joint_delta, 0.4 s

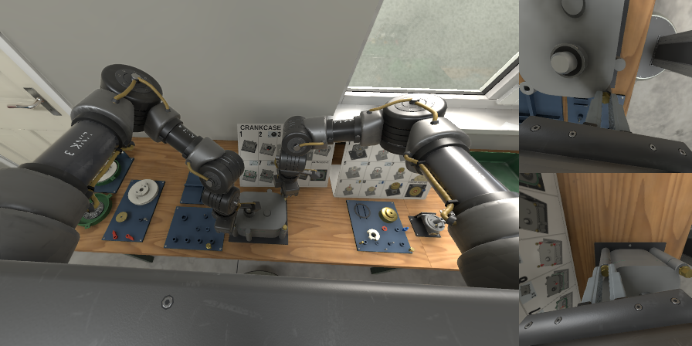R joints 80 9 -108 94 -71 -11 72, 463 -72 114, 0 0 -100, -97 -23 0, 12. L joints 87 7 -125 124 -60 -22 -75, 332 108 114, -1 -1 -100, -99 11 0, 12. Torso joints 874. Base. Head 3 56. Camera 122 4 750, 56 3 -83, 5 -100 0

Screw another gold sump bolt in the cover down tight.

R500499498498502500567488 L500499497497503501427488 T501 B500500500 E500500
